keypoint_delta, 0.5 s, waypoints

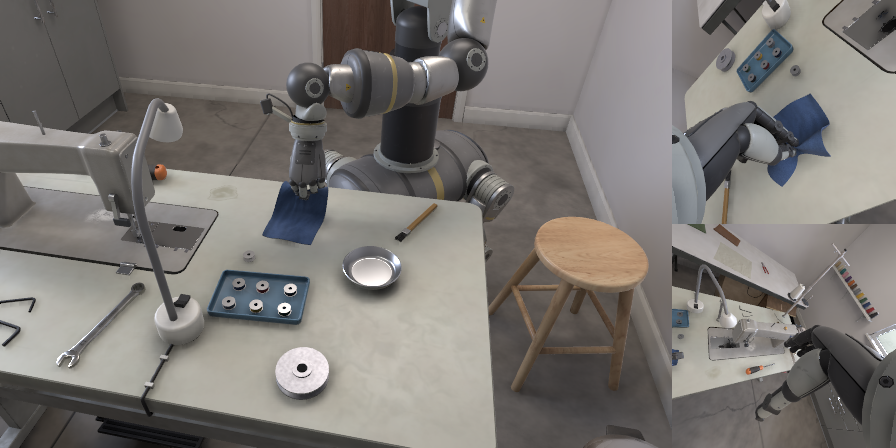R -200 115 939, 0 100 0, -83 0 -56, 81, tips 13 -10 103, 18 89 104, 3 90 105, -11 90 102, -24 88 86. L -61 535 752, 3 94 35, 9 -35 93, 0, tips 13 -33 105, 22 -40 105, 5 -40 106, -8 -35 47, -18 -35 43. Camera 1358, 0 63 77, 100 0 0

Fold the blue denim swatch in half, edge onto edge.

R500500500 L462530446530475537523486534t503474488i494510495m498513492r500500500l500500500
